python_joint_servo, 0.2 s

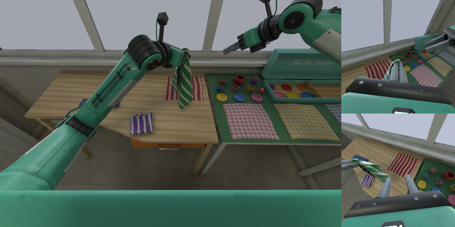R joints 89 59 -72 108 87 -62 15, 656 -238 1126, 54 45 -71, 59 -80 -5, 41. L joints 55 15 -44 114 31 -72 27, 638 -55 1121, 71 -59 -38, -64 -77 -1, 2. Torso joints 611. Base. Head 0 52. Camera 130 -2 1395, 61 0 -79, 0 -100 0
right.servo_j([1.551, 1.035, -1.260, 1.879, 1.518, -1.082, 0.256])
right.gripper.move(0.041)
left.servo_j([0.965, 0.256, -0.775, 1.990, 0.535, -1.260, 0.466])
left.gripper.move(0.002)
torso.move(0.611)
base.move(0.000, 0.000, 0.000)
head.move(-0.002, 0.907)

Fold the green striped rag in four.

right.servo_j([1.450, 1.102, -1.240, 1.899, 1.572, -0.932, 0.105])
left.servo_j([1.002, 0.263, -0.766, 1.968, 0.621, -1.301, 0.437])
